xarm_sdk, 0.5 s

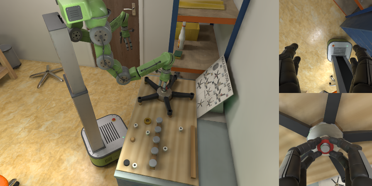R 451 -322 95, 1 0 -100, 91 41 1, 16, tips 19 -16 145, 18 16 145, -18 16 145, -18 -17 145. L 427 275 163, 0 0 -100, 0 -100 0, 126, tips 18 74 147, 18 -74 147, -18 -74 147, -18 74 147. Base. Camera -169 -1098 991, 33 64 -70, 88 -48 -2
right.set_servo_cartesian([450.7, -321.5, 95.1, 179.6, 0.2, 114.0])
right.set_gripper_position(109)
right.move_thumb(19.0, -16.2, 145.0)
right.move_index(18.4, 15.9, 145.2)
right.move_middle(-18.4, 16.2, 145.4)
right.move_ring(-18.4, -16.8, 145.3)
left.set_servo_cartesian([427.3, 274.6, 163.5, -180.0, 0.1, 0.0])
left.set_gripper_position(850)
left.move_thumb(18.4, 74.0, 146.6)
left.move_index(18.4, -74.0, 146.6)
left.move_middle(-18.4, -74.0, 146.6)
left.move_ring(-18.4, 74.1, 146.5)
base.move(0.0, 0.0, 0.0)

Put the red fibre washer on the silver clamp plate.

right.set_servo_cartesian([450.3, -320.5, 82.2, 179.6, 0.2, 114.1])
right.set_gripper_position(9)
right.move_thumb(18.4, -5.8, 140.7)
right.move_index(19.4, 0.2, 138.5)
right.move_middle(-17.4, 1.1, 139.4)
right.move_ring(-17.4, -0.7, 139.3)
left.set_servo_cartesian([427.0, 275.0, 163.5, -180.0, 0.1, 0.0])
left.move_index(18.4, -74.1, 146.5)
left.move_middle(-18.4, -74.1, 146.5)
